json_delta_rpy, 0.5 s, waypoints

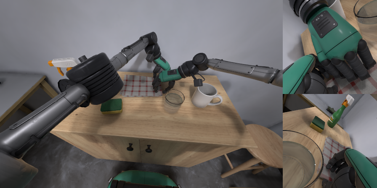R 536 -56 83, 0 19 -98, 6 98 19, 26, tips 15 26 124, 21 67 125, 4 67 125, -12 68 121, -28 69 110. L 625 -51 86, 0 16 -99, 2 99 16, 26, tips 15 -26 125, 21 -67 126, 4 -67 125, -13 -68 121, -27 -70 110. Base. Head 5 40. Camera 155 7 496, 65 7 -76, 8 -100 -1

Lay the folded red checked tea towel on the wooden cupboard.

{"right": {"position": {"x": -11.2, "y": -19.8, "z": 73.6}, "rotation": {"roll": 0.5, "pitch": -0.1, "yaw": -0.1}, "thumb": {"thumb_x": 0.0, "thumb_y": 0.3, "thumb_z": 0.3}, "index": {"index_x": -0.1, "index_y": -0.5, "index_z": 0.0}, "middle": {"middle_x": 0.0, "middle_y": -0.5, "middle_z": 0.0}, "ring": {"ring_x": 0.0, "ring_y": -0.5, "ring_z": 0.0}, "little": {"little_x": 0.1, "little_y": -0.5, "little_z": 0.0}}, "left": {"position": {"x": -13.2, "y": -0.2, "z": 71.9}, "rotation": {"roll": 0.0, "pitch": -0.1, "yaw": 0.0}, "grip": 0.28, "thumb": {"thumb_x": 0.0, "thumb_y": -0.2, "thumb_z": 0.0}, "index": {"index_x": 0.0, "index_y": -0.1, "index_z": 0.0}, "middle": {"middle_x": 0.0, "middle_y": -0.1, "middle_z": 0.0}, "ring": {"ring_x": 0.0, "ring_y": -0.1, "ring_z": 0.0}, "little": {"little_x": 0.0, "little_y": -0.2, "little_z": 0.0}}, "base": {"forward": -0.2, "left": 0.0, "turn_left": 0.0}, "head": {"pan": -0.1, "tilt": 0.0}}
